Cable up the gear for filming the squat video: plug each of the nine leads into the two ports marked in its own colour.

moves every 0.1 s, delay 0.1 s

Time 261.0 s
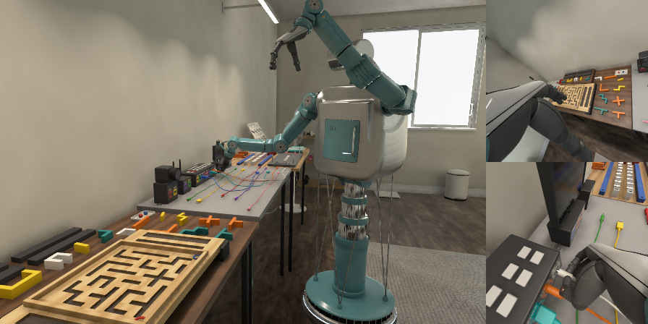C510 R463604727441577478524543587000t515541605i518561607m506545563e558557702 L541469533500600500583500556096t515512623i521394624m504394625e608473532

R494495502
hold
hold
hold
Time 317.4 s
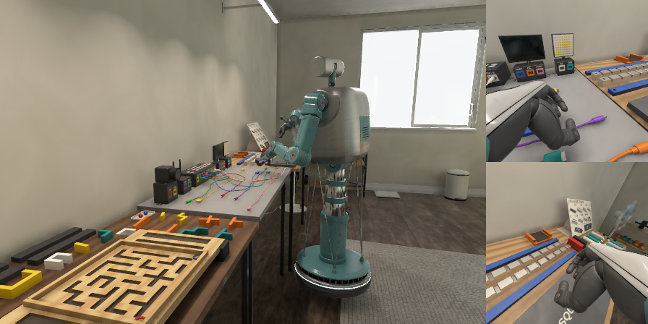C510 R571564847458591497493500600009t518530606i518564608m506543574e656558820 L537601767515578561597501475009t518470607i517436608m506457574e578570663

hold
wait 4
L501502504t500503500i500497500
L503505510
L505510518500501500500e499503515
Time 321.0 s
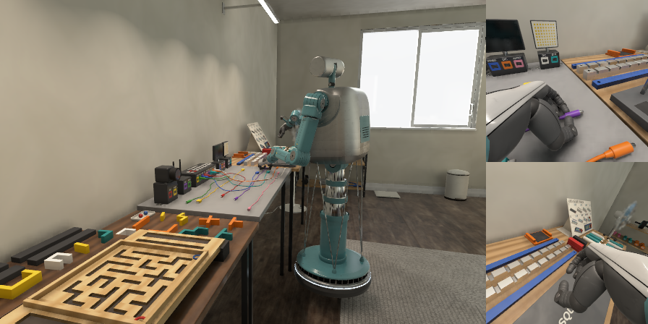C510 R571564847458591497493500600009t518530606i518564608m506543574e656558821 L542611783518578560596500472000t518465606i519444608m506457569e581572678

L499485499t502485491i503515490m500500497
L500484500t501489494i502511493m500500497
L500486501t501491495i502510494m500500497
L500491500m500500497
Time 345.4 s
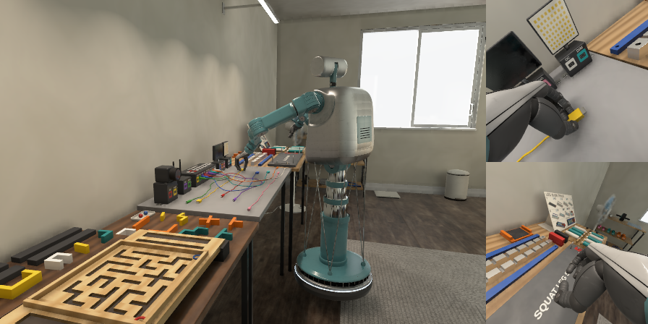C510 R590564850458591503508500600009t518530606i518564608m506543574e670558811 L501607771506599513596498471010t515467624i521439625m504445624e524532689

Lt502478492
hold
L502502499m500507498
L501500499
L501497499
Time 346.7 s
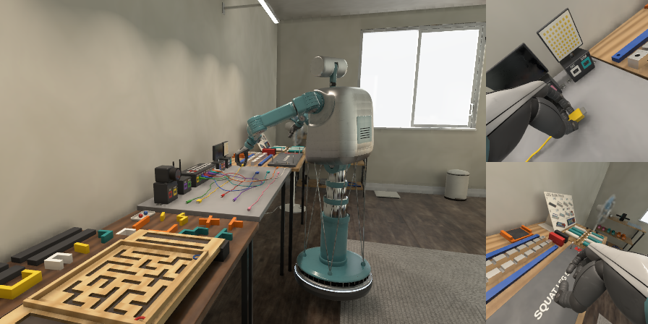C510 R590564850458591503508500600009t518530606i518564608m506543574e670558811 L501599771506599513596497471010t515468624i522439625m504445625e522528687

hold
hold
L499495496501498500500
L498489491502496499500
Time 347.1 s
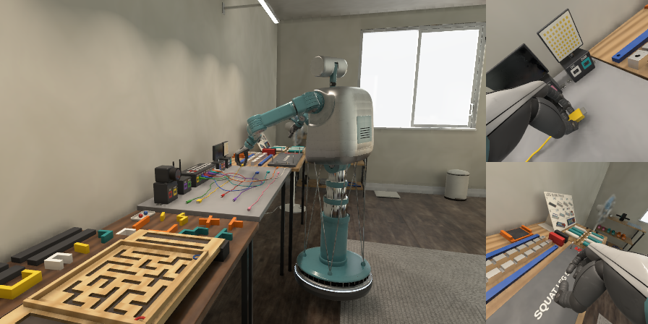C510 R590564850458591503508500600009t518530606i518564608m506543574e670558811 L501598770506599513596498472010t515468624i522439625m504445625e522528686

L496480483503492499500
L494472476505489499500
L492468470506485499500
L491467466506483499500t502480494i498513496m500507497
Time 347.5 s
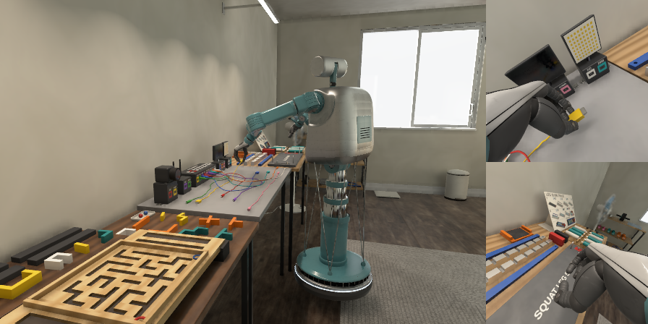C510 R590564850458591503508500600009t518530606i518564608m506543574e670558811 L499587761505598521599498488010t515468624i522439625m504445625e520524676

L491471464505482500500t503478492i498515495
L490476463504482500500t503475491i499517494m500509496e500485472
L491481463503481500500
L491483464503481501500
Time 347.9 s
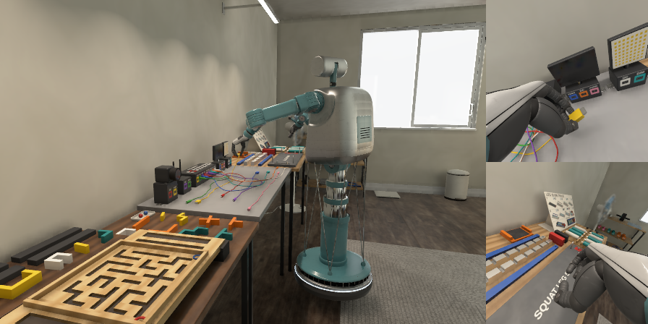C510 R590564850458591503508500600009t518530606i518564608m506543574e670558811 L494575743497596528598498518010t515467625i522440626m503445625e520518663

L491486464503481501500
L490488463502481501500
L490491462501481501500t502481494i498513496m501507497
L490496461500481501500i498512496
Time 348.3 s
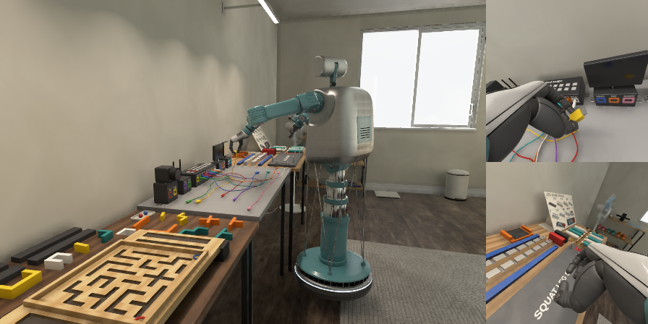C510 R590564850458591503508500600009t518530606i518564608m506543574e670558811 L489571727487595529589498545010t515468625i522440626m504445626e522514654

L490500460500482500500
L489503459499481500500i498513495
L489504459499481500500
L489505459499481500500
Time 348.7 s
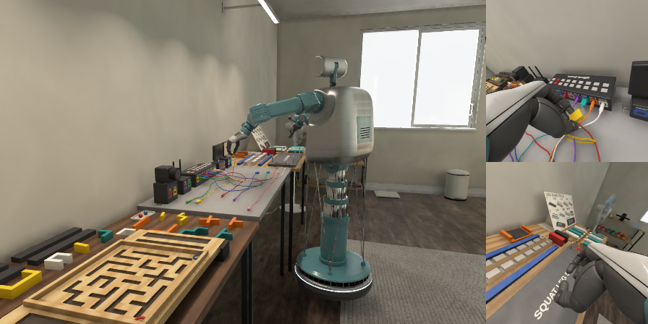C510 R590564850458591503508500600009t518530606i518564608m506543574e670558811 L485572712480595525576499565010t515468625i521440626m504446625e525512646

L488505459499481499500
L488506459499482499500
L488509459498484499500
L489513459498486498500
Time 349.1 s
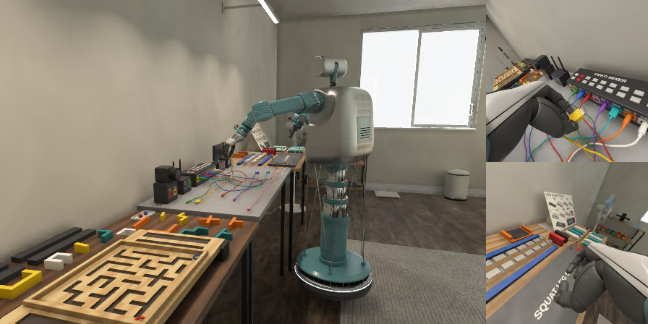C510 R590564850458591503508500600009t518530606i518564608m506543574e670558811 L479575692476596517554499584010t515468625i521440626m504446625e528509641

L488518459498488497500
L488522459497490496500
L488524459497491495500
L487525459497491495500t502479493i500514495
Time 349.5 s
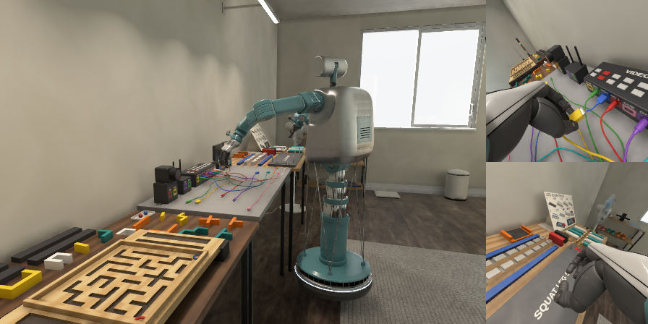C510 R590564850458591503508500600009t518530606i518564608m506543574e670558811 L475583676479597511542499591010t515468625i521440626m504446625e530508637

L487524461497492496500t503477492i500515494m501508496
L487523466498493496500t503475491i499517494
L486521475499495497500t503474490i498517493m500509496
L486518484499496498500m500509496e495508510
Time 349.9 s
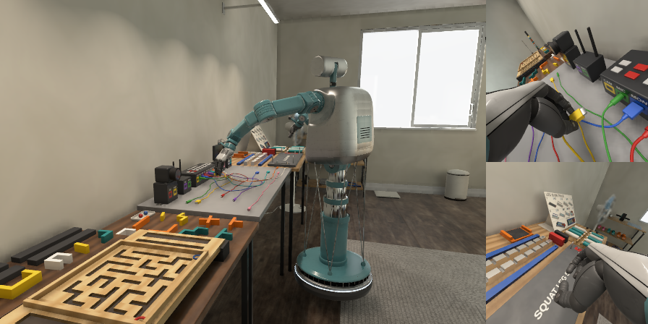C510 R590564850458591503508500600009t518530606i518564608m506543574e670558811 L469593662484599506532499595010t515468625i521440626m504446625e530510638

L487514493e494507511
L488509499
L491506502t502481493i501513495m501506497
L494504502t502481494
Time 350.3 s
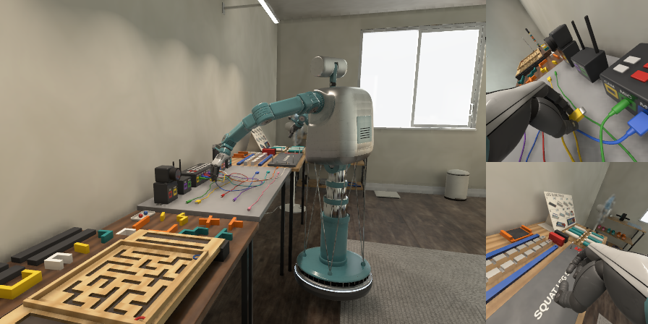C510 R589564850458591503508500600009t518530606i518564608m506543574e670558811 L464598660485599505531500595009t515468625i520439626m504446625e528513642

hold
hold
hold
hold
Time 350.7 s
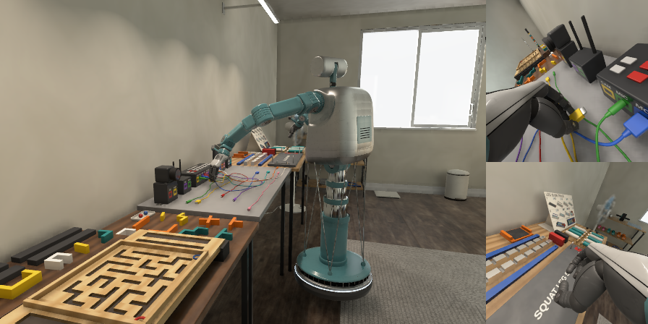C510 R590564850458591503508500600009t518530606i518564608m506543574e670558811 L464599660485599505531500595010t515468625i522440626m505446626e527514643

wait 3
L495500501
L488500503
L481500506500500499500
L477499506
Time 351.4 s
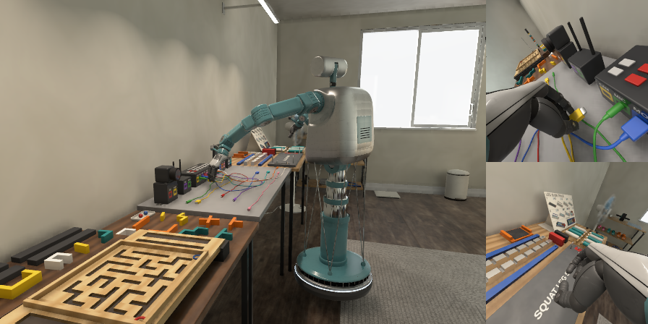C510 R590564850458591503508500600009t518530606i518564608m506543574e670558811 L459599662485599505531500595010t515468625i522440626m505446626e526516646

L477499506500499499500
L480499506t502478492i499514495
L486500504t502476491i498516494m500508496
L490500503t502478492i498515495m500507496
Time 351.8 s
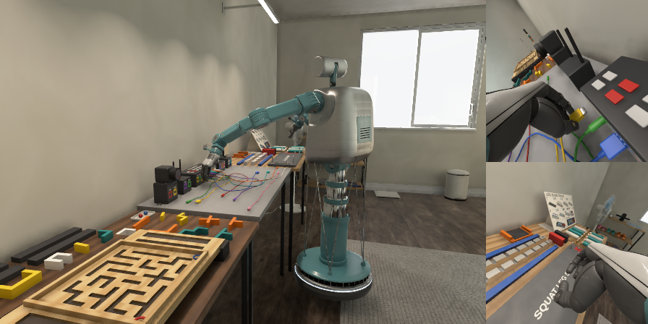C510 R590564850458591503508500600009t518530606i518564608m506543574e670558811 L452598664487599505530499595010t516468625i522440626m505446626e523519654

L493500502t501481494i499513496m500506497
L495500501
L496500501
L496500501t502478493i499515495m500507497
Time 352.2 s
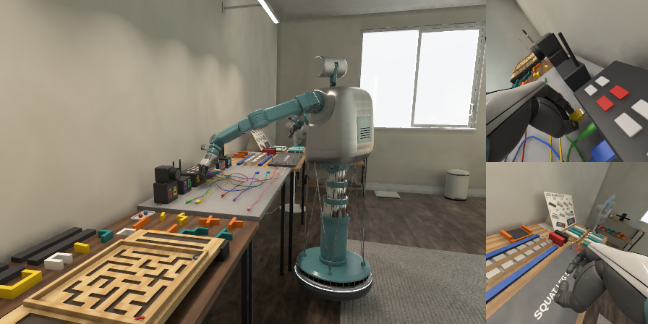C510 R590564850458591503508500600009t518530606i518564608m506543574e670558811 L449598664487599505530499595010t515468625i521440626m504446625e523520657

Lt503476491i499516494m501508496
Lt503473490i499518493m501509496
hold
hold
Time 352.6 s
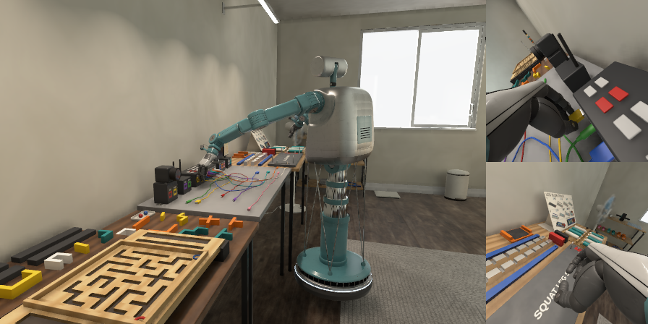C510 R590564850458591503508500600009t518530606i518564608m506543574e670558811 L449598664487599505530500595010t514468625i521440626m504446626e523521658

hold
L498499503500498500500
L498499504500497500500
L497499505500497501500
L495499505500497501500
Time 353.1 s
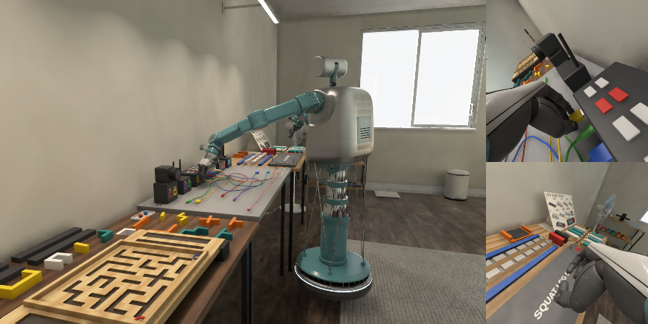C510 R590564850458591503508500600009t518530606i518564608m506543574e670558811 L449598665487599503526500596009t514468625i521440626m504446626e522521659

L494499506501497501500
L494499506501498501500
L495499505
hold
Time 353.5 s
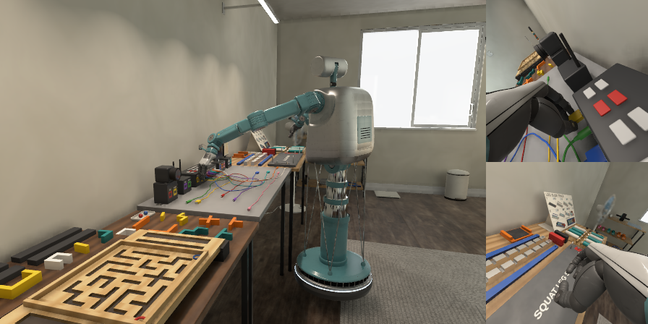C510 R590564850458591504508500600009t518530606i518564608m506543574e670558811 L448598665487599503523500597010t513468625i521440626m504446626e522522662

hold
hold
hold
L494500505502501501500
L493500506503501501500
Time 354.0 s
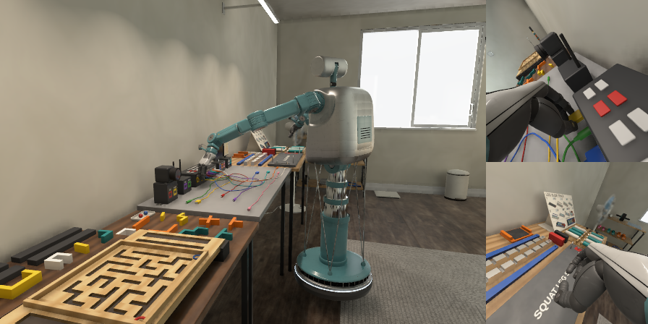C510 R590564850458591504508500600009t518530606i518564608m506543574e670558811 L448598665487599503523500597010t513468625i521440626m504446626e522522662

L492499507
L491499507
L490499508
L491500508
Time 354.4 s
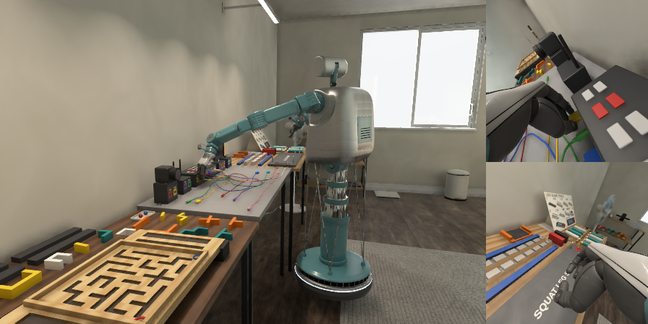C510 R590564849458591504508500600009t518530606i518564608m506543574e670558811 L447598665488599504523499597010t513468625i521440626m504446626e522522664

L492499508501501501500
hold
L493499507501501502500
hold
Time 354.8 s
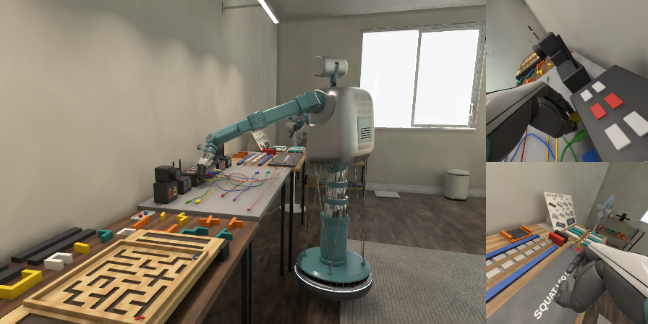C510 R590564849458591504508500600009t518530606i518564608m506543574e670558811 L447598665488599503522500597009t512468625i521440626m504446626e521523665

hold
L497500503
L500501500t504481494i500512495m500505497
L502501498t503494498i500502498m500495499
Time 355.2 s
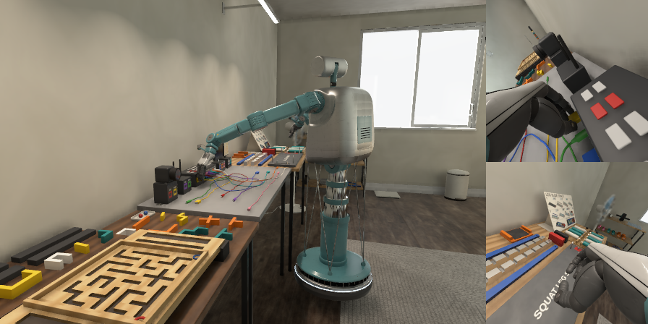C510 R590564850458591504508500600009t518530606i518564608m506543574e670558811 L447598665487599504523499597010t513468625i521440626m504446626e522522663

L503501498t502503499i500495499m500489499
L502501497t501505500i500494500m500489500
Lt501505500i500495500
L501499499t500504500i500498500
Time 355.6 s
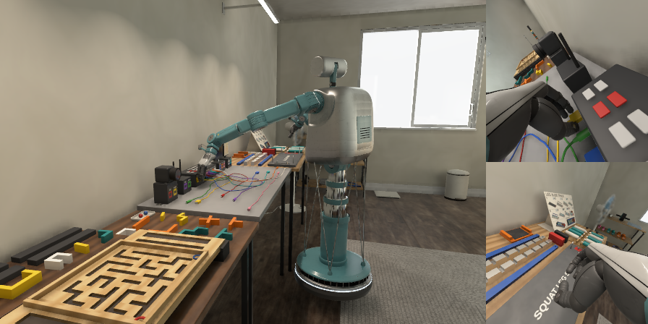C510 R590564850458591503508500600009t518530606i518564608m506543574e670558811 L448598664486599504523499597023t515473625i521434625m504434625e522522661

L502497500
L504493499t500499500
L507489498
L512484497501501501500
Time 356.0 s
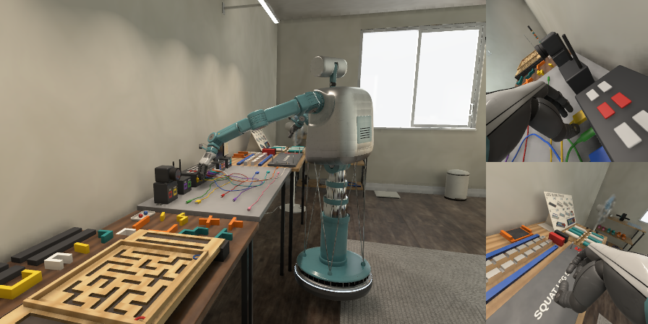C510 R589564850458591503508500600009t518530606i518564608m506543574e670558811 L449596664486599504523499597025t515473624i521434625m504434625e523520657

L517480495501502502500
L521476493501505504500
L524474493502508506500
L526472492503511508500
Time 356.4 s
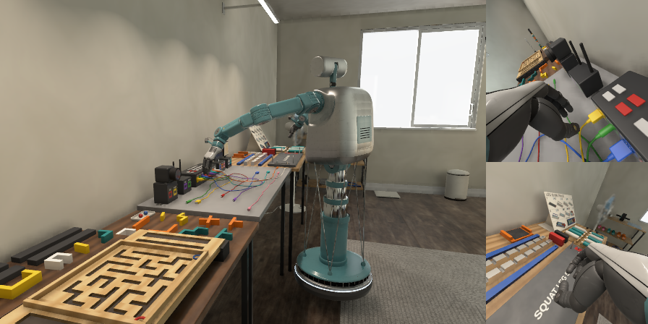C510 R589564850458591503508500600009t518530606i518564608m506543574e670558811 L458586661480598507530499595024t515473624i521434625m504433625e528510641

L527472492504513510500
L527472492504515511500
L527473492505515510500
L527473492506515510500e536466469
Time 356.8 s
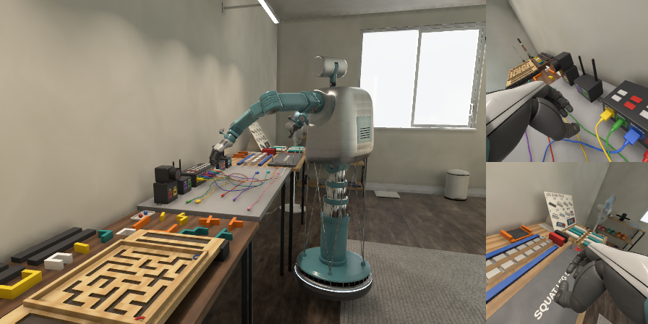C510 R590564850458591503508500600009t518530606i518564608m506543574e670558811 L470572658467592520551500586024t515473624i521434625m504433625e540495625

L526473492507515510500
L523475493507513508500
L520480494506511506500
L514486496504508505500
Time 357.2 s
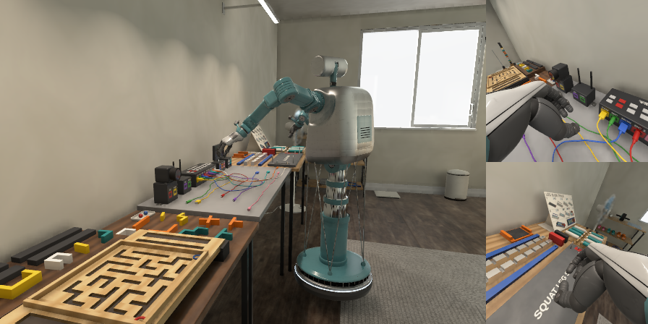C510 R590564850458591503508500600009t518530606i518564608m506543574e670558811 L479562656461585534566500575024t515473624i521434625m504433625e555483615

L509491497503506503500
L504495498
hold
hold
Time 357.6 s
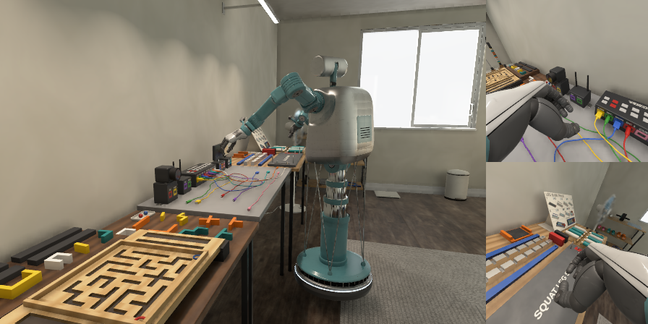C510 R590564850458591503508500600009t518530606i518564608m506543574e670558811 L481560655461584537569500573024t515473624i521434625m504433625e560480613

hold
B501497499
B505490495
B511479490
B516468486
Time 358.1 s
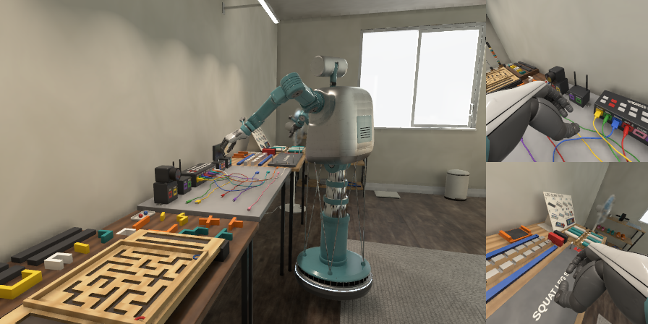C510 R593564855458591504510500600009t518530606i518564608m506543574e673558815 L481560662462584538570499572024t515473624i521434625m504433625e560480619

B521458482
B524452478
B526447476
B526445475
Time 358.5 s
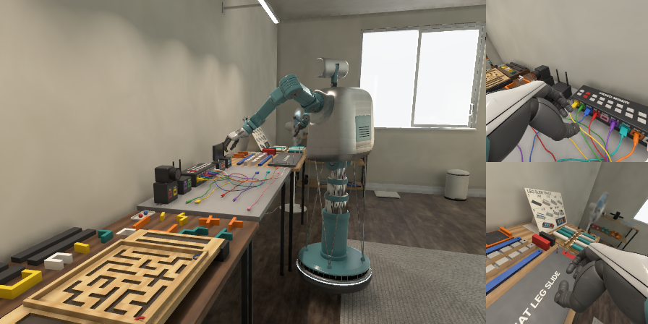C510 R608564876458591507515500599009t518530606i518564608m506543574e687558835 L485560690464584540574500568024t515473624i521434625m504433625e562480647

B526445475
B526447476
B524451479
B520459482
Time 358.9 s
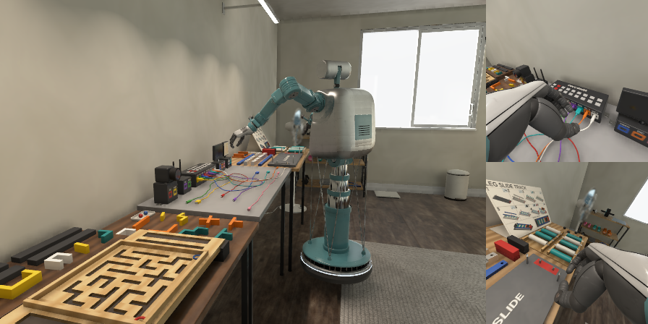C510 R630564904459591509523500597009t518530606i518564608m506543574e705558856 L493560728467584543579500562024t515473624i521434625m504433625e566480678

B516468485
B511477489
B506488495
hold
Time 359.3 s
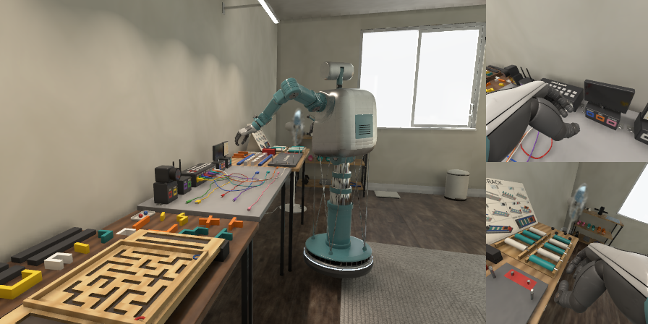C510 R642564919459591511527500596009t518530606i518564608m506543574e714558865 L499560748468584544581500559024t515473624i521434625m504433625e569480692

hold
hold
hold
hold
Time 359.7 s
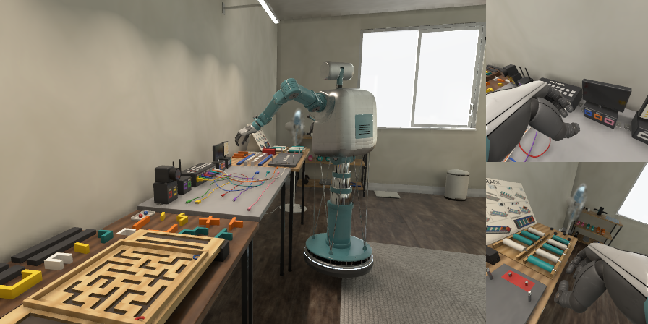C510 R642564918459591511527500596009t518530606i518564608m506543574e714558865 L499560747469584544581500559024t515473624i521434625m504433625e569480692

hold
hold
L501502499499502500500t500502500i500498500m500498500
L503505499499504499500
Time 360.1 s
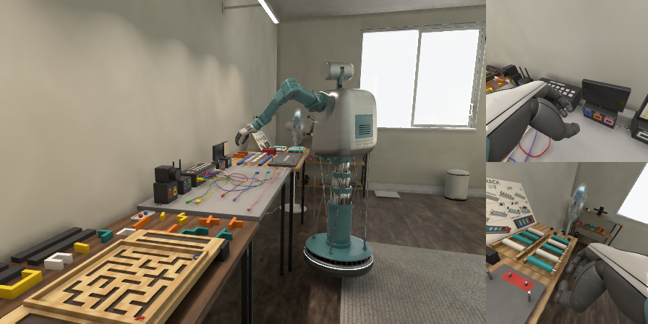C510 R642564919459591511527500596009t518530606i518564608m506543574e714558865 L499560748469584544581500558024t515473624i521434625m504433625e569480692

L505510497498507498500
L508514495496510497500
L510518494494513497500
L511521493494516497500
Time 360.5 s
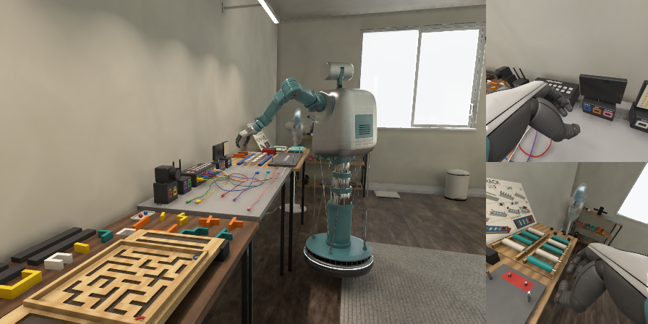C510 R642564919459591511527500596009t518530606i518564608m506543574e714558865 L502566746478588543589500546028t515475624i521432625m504432625e570479692

L511522493494517497500
L512522493493517497500
L512522493493516497500
L513522493493516497500
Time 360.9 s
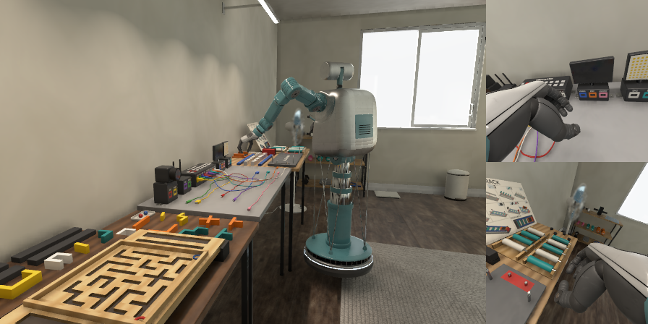C510 R642564919459591511527500596009t518530606i518564608m506543574e714558865 L507575743491592539597499525028t515475624i521432625m504432625e569480692

L513523494493517498500
L513523494492517499500
L513522494492516500500
L513522494493516500500
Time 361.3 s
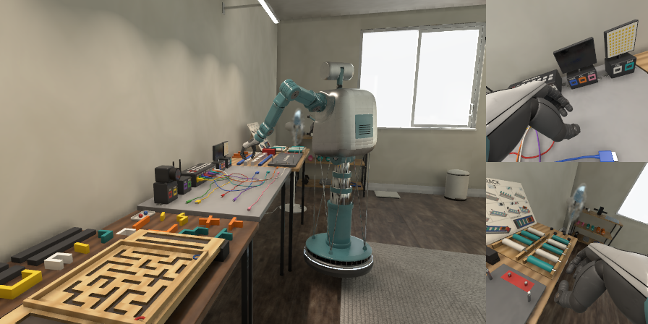C510 R642564919459591511527500596009t518530606i518564608m506543574e714558865 L513584740501596529600498501028t515475624i521432625m504432625e567483692

L513522494493517500500
L513522494493516500500
L512520495493514501500
L509516496494512501500
